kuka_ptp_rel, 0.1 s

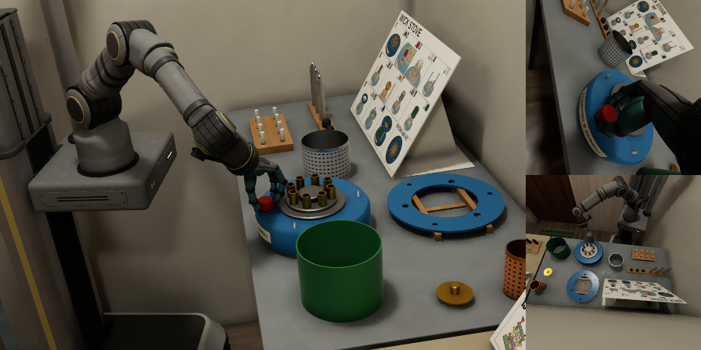R joints 33 44 -15 74 50 74 -114, 481 -250 79, 1 -1 -100, 64 77 0, 35, tips 12 15 105, 20 63 105, 5 62 105. Torso joints 487. Base. Camera 693 -1377 734, -16 87 -46, 99 13 -10

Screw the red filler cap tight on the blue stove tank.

PTP_REL {A1 0.14, A2 0.25, A3 0.23, A4 -0.39, A5 -0.17, A6 0.43, A7 -0.42}
GRIP(25.0)
